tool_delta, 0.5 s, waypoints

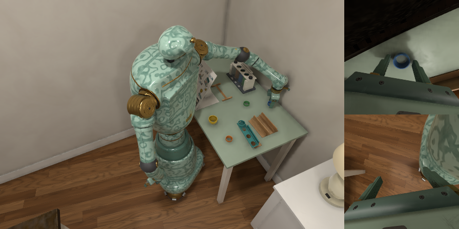R -261 1476 636, -36 91 19, 72 15 68, 110. L 594 1176 1040, 0 100 1, -25 1 -97, 59. Base. Camera 1956, -6 77 64, 100 8 0

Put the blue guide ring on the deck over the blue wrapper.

R500500500 L499500500500501500492 B500500500
